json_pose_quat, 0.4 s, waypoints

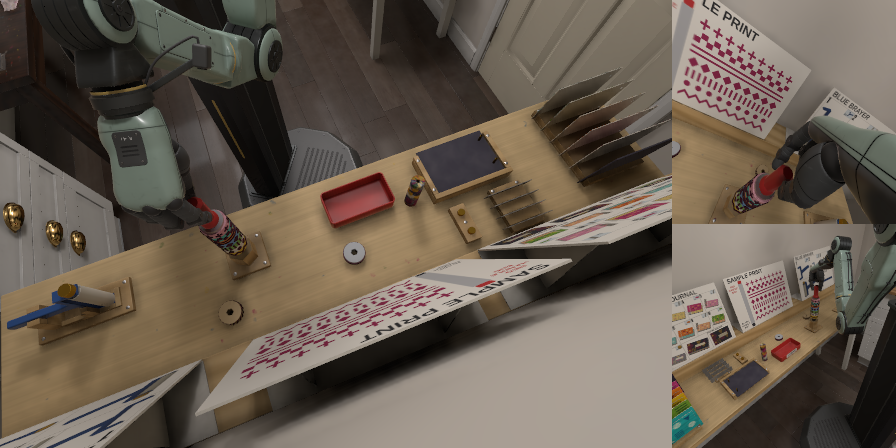R 82 -501 277, 0 0 -100, 31 -95 0, 3, tips 7 39 149, 33 70 151, 8 53 85, -13 49 76. Base. Camera 359 -653 740, -12 34 -93, 97 22 -4
{"arm": {"position": [0.082, -0.501, 0.277], "rotation": [0.002, 0.988, 0.158, 0.001], "gripper": 0.003, "thumb": [0.007, 0.039, 0.149], "index": [0.033, 0.070, 0.151], "middle": [0.008, 0.053, 0.085], "ring": [-0.013, 0.049, 0.076]}, "base": [0.000, 0.000, 0.000]}

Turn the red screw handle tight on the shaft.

{"arm": {"rotation": [0.002, 0.988, 0.157, 0.000], "gripper": 0.000, "thumb": [0.022, 0.043, 0.147], "index": [0.023, 0.066, 0.148], "middle": [0.008, 0.053, 0.084], "ring": [-0.013, 0.049, 0.075]}}
